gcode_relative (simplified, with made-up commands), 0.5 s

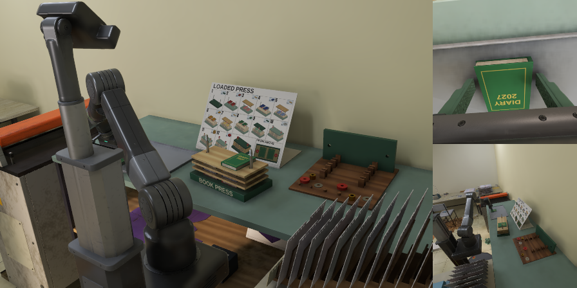R 399 591 21, 25 0 -97, 0 100 0, 90. Base. Camera -685 -765 760, 73 56 -39, 59 -81 -7

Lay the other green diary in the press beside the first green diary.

G91 G1 X-0.2 Y-0.3 Z-0.1 A0.0 B0.0 C0.0 S51.5
